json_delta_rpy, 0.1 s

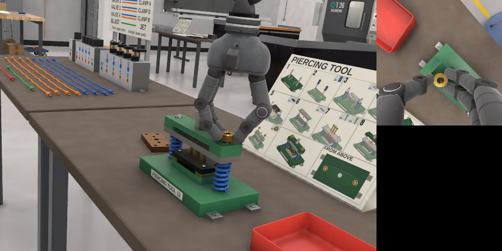R 816 -350 150, 1 0 -100, -75 66 0, 18, tips 0 -21 176, 15 19 177, -15 19 178. Base. Camera 427 -1002 360, 41 87 -27, 91 -40 10

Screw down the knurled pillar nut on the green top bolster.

{"arm": {"position": {"x": 0.1, "y": -0.6, "z": -0.4}, "rotation": {"roll": 0.0, "pitch": 0.2, "yaw": -10.4}, "grip": 0.02}}
